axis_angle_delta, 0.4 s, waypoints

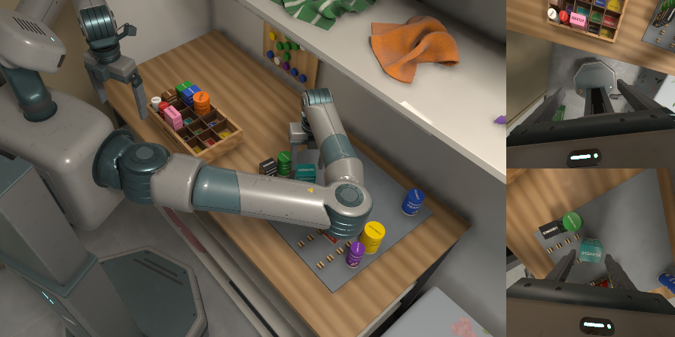R 486 -475 137, 0 0 -100, 49 -87 0, 72. L 284 10 339, 0 0 -100, 0 -100 0, 128. Base. Camera -333 -711 1177, 55 28 -79, 46 -89 0

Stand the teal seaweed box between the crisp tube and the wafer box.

right position: 0.0 0.0 -3.5; rotation: 0.11 0.11 -0.99 0.5
left position: 0.0 0.0 0.0; rotation: -1.00 0.04 -0.02 0.1
base: 0.0 0.0 0.0
